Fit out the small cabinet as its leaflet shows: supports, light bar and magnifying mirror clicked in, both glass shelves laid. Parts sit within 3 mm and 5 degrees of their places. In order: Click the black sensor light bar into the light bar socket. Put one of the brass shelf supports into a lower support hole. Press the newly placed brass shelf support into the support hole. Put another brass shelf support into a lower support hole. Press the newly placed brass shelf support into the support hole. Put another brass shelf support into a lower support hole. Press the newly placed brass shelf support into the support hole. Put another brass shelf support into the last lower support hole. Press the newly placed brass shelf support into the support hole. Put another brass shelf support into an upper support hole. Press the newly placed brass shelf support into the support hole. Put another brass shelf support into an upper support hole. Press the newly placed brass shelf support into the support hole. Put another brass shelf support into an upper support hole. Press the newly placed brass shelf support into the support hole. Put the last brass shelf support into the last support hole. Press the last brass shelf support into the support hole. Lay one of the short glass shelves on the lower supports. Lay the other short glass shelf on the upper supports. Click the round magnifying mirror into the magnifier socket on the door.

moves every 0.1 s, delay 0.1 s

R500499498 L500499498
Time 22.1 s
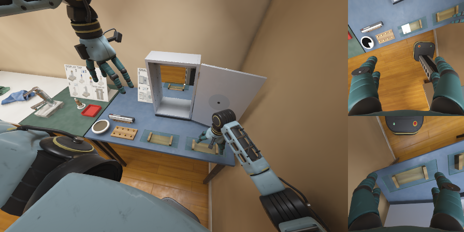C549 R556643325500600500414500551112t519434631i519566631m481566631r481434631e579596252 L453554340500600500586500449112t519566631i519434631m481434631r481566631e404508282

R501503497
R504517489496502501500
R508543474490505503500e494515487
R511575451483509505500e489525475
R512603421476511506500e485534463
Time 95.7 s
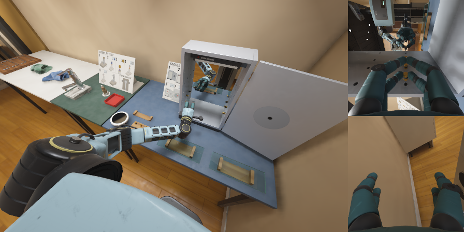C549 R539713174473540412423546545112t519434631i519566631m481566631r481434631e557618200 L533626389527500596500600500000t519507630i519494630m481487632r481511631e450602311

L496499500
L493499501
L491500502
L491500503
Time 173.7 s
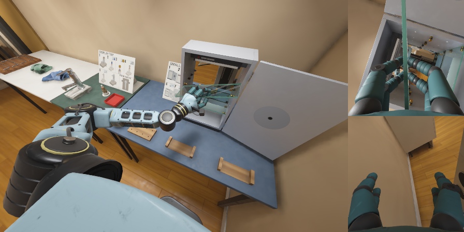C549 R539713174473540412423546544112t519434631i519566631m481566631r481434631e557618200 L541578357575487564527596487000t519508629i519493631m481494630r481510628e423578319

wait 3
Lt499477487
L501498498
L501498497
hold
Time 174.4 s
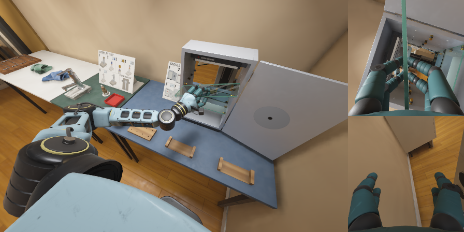C549 R539713174473540412423546544112t519434631i519566631m481566631r481434631e557618200 L540578357575488565527596487000t518508629i519493631m481494630r481510628e423578320

hold
hold
L506498510502500501500t500477487i500542459m500538465r500472484
L513498523503499502500
L519497536504499502500
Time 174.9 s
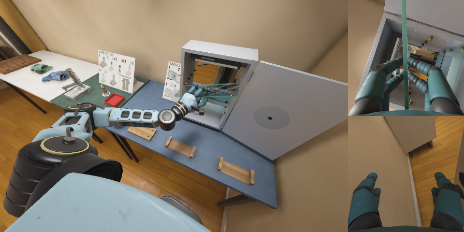C549 R540713174473540412423546545112t519434631i519566631m481566631r481434631e557618200 L542578359575487565526596488000t518508629i519493631m481494630r481510628e425579321

L523497543504499502500
L523497545
L521497544
L519498540501499501500
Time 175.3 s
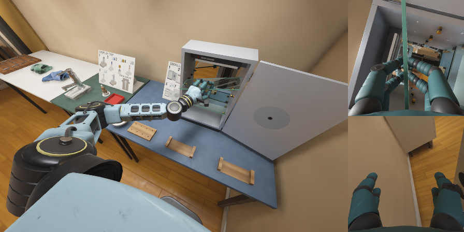C549 R539713174473540412423546544112t519434631i519566631m481566631r481434631e557618200 L549578373575486565524597492000t519508629i519493631m481494630r481510628e434580324

L516501535501499502500t500477488i500542458r500472485
L511505525502500505500
L506510514504500508500
L502513506505500510500
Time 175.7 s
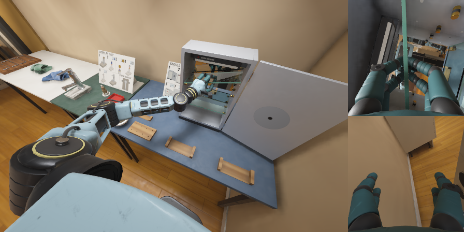C549 R539713174473540412423546544112t519434631i519566631m481566631r481434631e556618200 L555579384575488565521598494000t519508629i519493631m481495630r481510628e440580326

L501515501505500511500
L500516500505500512500
L500516499505500511500
L500515499505500510500
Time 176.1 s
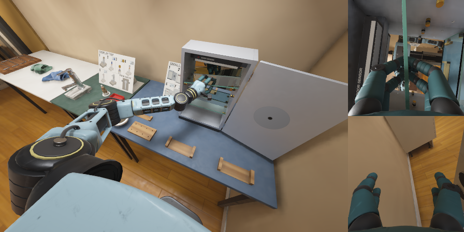C549 R539713174473540412423546544112t519434631i519566631m481566631r481434631e557618200 L555585386576494565509600500000t519508629i519493631m481495630r481510628e441579327

L501513499504500508500
L501512499503500506500
L501511498502501505500
L500508498i500542457m500538464
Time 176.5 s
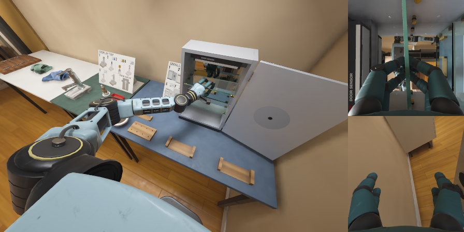C549 R539713174473540412423546544112t519434631i519566631m481566631r481434631e557618200 L555590386576497565500600504000t519508629i519493631m481495630r481510628e441579327

hold
hold
hold
L500499497501500500500
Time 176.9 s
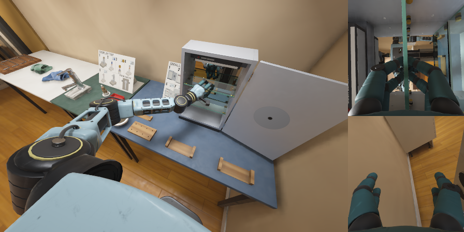C549 R539713174473540412423546545112t519434631i519566631m481566631r481434631e557618200 L555591386577499564498600505000t519508629i519493631m481495630r481510628e441579327

L500498497r500473485
L500499496
L500500497
L500501497
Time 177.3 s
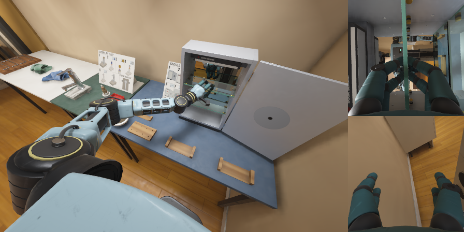C549 R539713174473540412423546544112t519434631i519566631m481566631r481434631e557618200 L555591385576498565498600505000t519508629i519493631m481495630r481510628e441579327

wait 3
Lt500488495i500527482m500523485r500486494
Lt500501500i500501500m500501500r500501500
Lt500502500i500498500m500498500r500502500
Lt500504500i500497499m500497499r500504500
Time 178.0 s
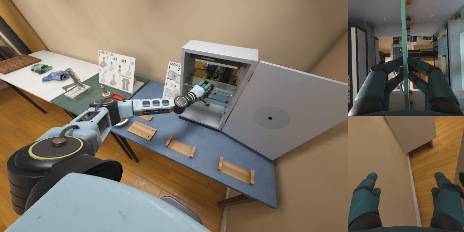C549 R540713174473540412423546545112t519434631i519566631m481566631r481434631e557618200 L555591385576498564498600506002t519509629i519491632m481493631r481511628e441579327

Lt500504500i500497499m500497499r500504500
hold
Lr500499500
Lr500497500
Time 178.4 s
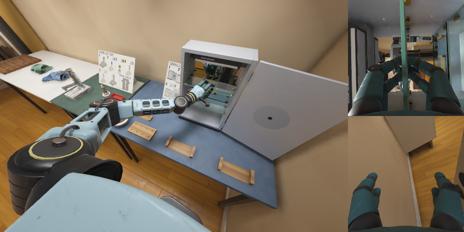C549 R539713174473540412423546545112t519434631i519566631m481566631r481434631e557618200 L555591385577498564498600506010t519513629i519487631m481489630r481515629e441579327

L494499494t500501501i500496500m500495500r500498501
L485500486t500503501r500502502
L473500477t500503501m500495501
L465500470r500503502
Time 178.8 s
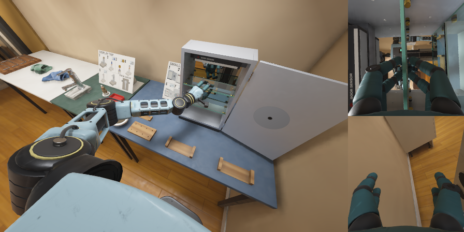C549 R539713174473540412423546544112t519434631i519566631m481566631r481434631e556618200 L551592382577498564498600506015t519515630i519484631m481485630r481514630e436579326

L460500468499500500500t500502501r500503501
L459499471497501501500m500499500
L454498476494502502500
L446496480490503503500
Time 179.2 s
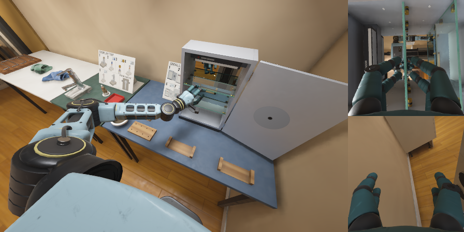C549 R539713174473540412423546545112t519434631i519566631m481566631r481434631e557618200 L537592373577501564496600502018t519517631i519483631m481484631r481517631e422574321

L438495483486504504500
L433494485483504505500
L431495488482504506500
L430497491481504507500
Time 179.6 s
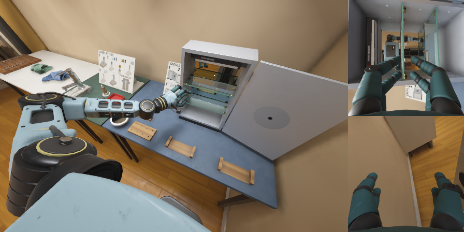C549 R540713174473540412423546544112t519434631i519566631m481566631r481434631e557618200 L516591368579516559491598485018t519517631i519483631m481483631r481517631e404557311

L430500496480503508500
L430504500480502510500
L430509507480501511500
L431513512480499512500
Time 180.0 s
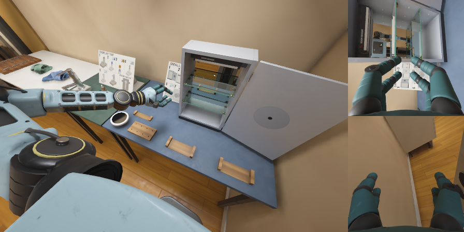C549 R540713175473540412423546545112t519434631i519566631m481566631r481434631e557618200 L493592368578537551480591465018t519517631i519483631m481483631r481517631e395543296

L434518518481498514500e496484485
L437522524482497516500
L443526530483496517500
L448530535484494518500
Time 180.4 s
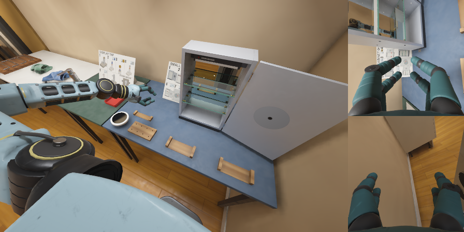C549 R540713175473540412423546544112t519434631i519566631m481566631r481434631e557618201 L472600376569559542467578447018t519517631i519483631m481483631r481517631e394539293

L451533536485493519500
L452535535485493519500
L451535530485493519500
L450535525485493520500
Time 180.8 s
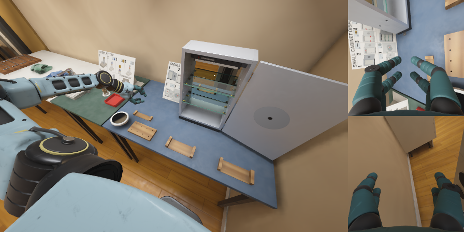C549 R540713174473540412423546544112t519434631i519566631m481566631r481434631e557618201 L455612387552578534456559432018t519517631i519483631m481483631r481517631e398544302

L450536518485492520500
L449536512485492520500
L447536504485492519500
L446535496485492519500
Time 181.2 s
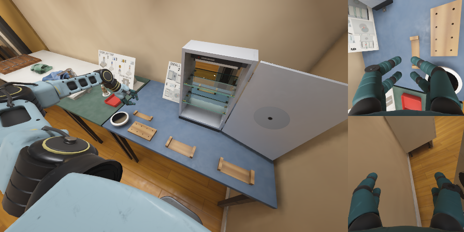C549 R540713174473540412423546545112t519434631i519566631m481566631r481434631e557618200 L438624392531592522451536420018t519517631i519483631m481483631r481517631e402553308

L445535489485493519500
L445536483485493518500
L449535481486493517500
L456535481488494515500
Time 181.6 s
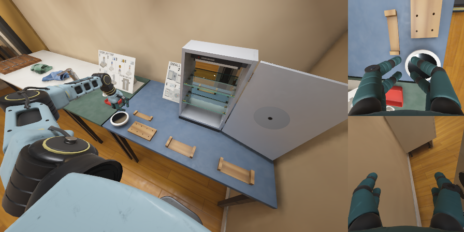C549 R540713174473540412423546545112t519434631i519566631m481566631r481434631e557618200 L419636388510599508453512412018t519517631i519483631m481483631r481517631e405559311

L468534485491496511500
L481532490
L492524495498499504500
L497514498
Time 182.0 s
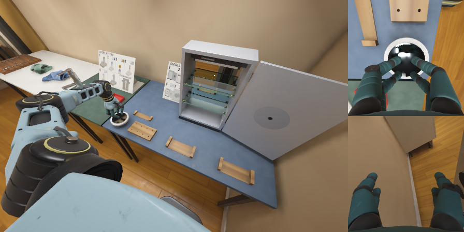C549 R540713174473540412423546545112t519434631i519566631m481566631r481434631e557618200 L410647385501600500456500410018t519517631i519483631m481483631r481517631e409564313

hold
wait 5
L501498499
hold
hold
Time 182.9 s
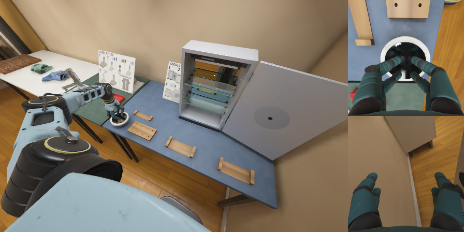C549 R540713174473540412423546544112t519434631i519566631m481566631r481434631e557618200 L410649385500600500456500410018t519517631i519483631m481483631r481517631e409565314

hold
Li500499500m500499500r500501500
Lt500512503i500488503m500488503r500512503
Lt500538502i500462502m500461502r500538502
Lt500563491i500437491m500437491r500563491
Lt500561482i500434480m500434480r500566480
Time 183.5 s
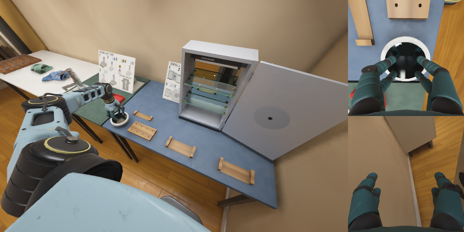C549 R540713174473540412423546544112t519434631i519566631m481566631r481434631e557618200 L410649385500600500456500410082t519551634i519453634m481453634r481547634e409565314

Lt500543478i500452478m500453478r500547478
Lm500475484
Lt500508493
hold
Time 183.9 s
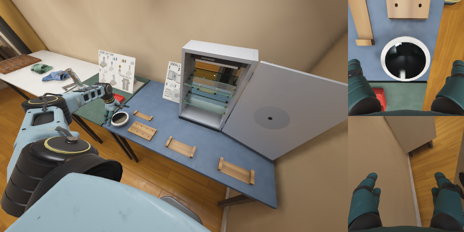C549 R540713174473540412423546544112t519434631i519566631m481566631r481434631e557618200 L410649385500600500456500410112t519592615i519407614m481407614r481591616e409565314

L501500499t500494504i500506504m500506505r500494504
L501507499t500488508i500512508m500512508
L500515500t500493504r500494503
L500520500500500499500t500494503i500505503m500503501r500495503
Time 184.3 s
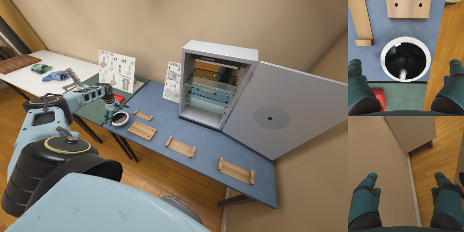C549 R540713174473540412423546545112t519434631i519566631m481566631r481434631e557618201 L410651385500600500456500410112t519584620i519415619m481415620r481586619e410566314

L500521500i500503501m500503501
L500514499t500494504i500508505m500506504r500492505
L500507499t500501500i500501500m500502501r500499500
Lt500501500
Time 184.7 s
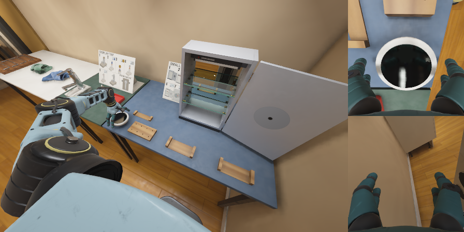C549 R540713174473540412423546544112t519434631i519566631m481566631r481434631e557618200 L410657385501600500456500410112t519580623i519420623m481419622r481580623e413570315

Li500498498
Lt500501499
Lr500501500
Lt500490507i500512508m500512508r500488508
Lt500488507
Lt500489507m500512507r500487508
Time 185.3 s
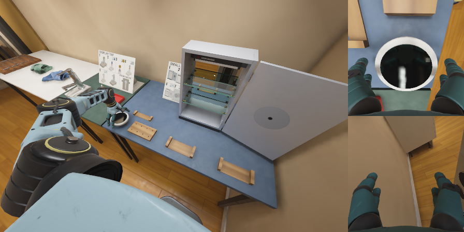C549 R540713174473540412423546544112t519434631i519566631m481566631r481434631e557618200 L410657385501600500456500410112t519575626i519426626m481425626r481575626e413570316

Lt500486505i500511505m500513505r500488505
Lt500489503i500511503m500512503r500489503
Lt500490502i500510502r500490501
Lt500490503i500515505m500516505r500486504
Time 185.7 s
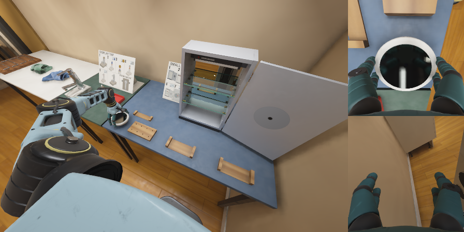C549 R540713174473540412423546544112t519434631i519566631m481566631r481434631e557618200 L410657385501600500456500410112t519564630i519434629m481434629r481565630e413570316

Lt500471505i500545505m500545505r500457505
Lt500453502i500570495m500570495r500432495
Lt500450500i500574491m500574490r500427491
Lt499448499i500577488m500577488r500425488
hold
L500494498t499450499i500576489m500576488r500426488
L500483498i500575490m500575489r500427489
